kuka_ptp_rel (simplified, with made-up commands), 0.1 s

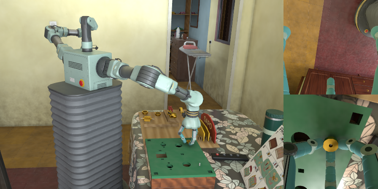R joints 68 111 -99 94 -102 71 -158, 168 -672 97, 1 2 -100, 48 -88 -1, 21, tips 0 -23 145, 17 13 146, -10 5 147. L joints -5 115 6 103 -97 102 -107, 360 501 339, 0 0 -100, 0 -100 0, 142, tips 0 82 147, 71 -41 147, -71 -41 147. Torso joints 370. Base. Camera -885 -1298 737, 70 65 -30, 68 -73 1

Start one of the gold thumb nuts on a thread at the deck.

R: PTP_REL {A1 0.03, A2 0.16, A3 -0.10, A4 0.24, A5 -0.17, A6 -0.26, A7 0.34}
R: GRIP(25.6)
R: SET_thumb({thumb_x 0.0, thumb_y -2.3, thumb_z 0.0})
R: SET_index({index_x 1.9, index_y 0.9, index_z 0.2})
R: SET_middle({middle_x -4.5, middle_y 2.5, middle_z 0.2})
L: PTP_REL {A1 0.08, A2 -0.01, A3 -0.03, A4 0.06, A5 -0.02, A6 0.02, A7 0.03}
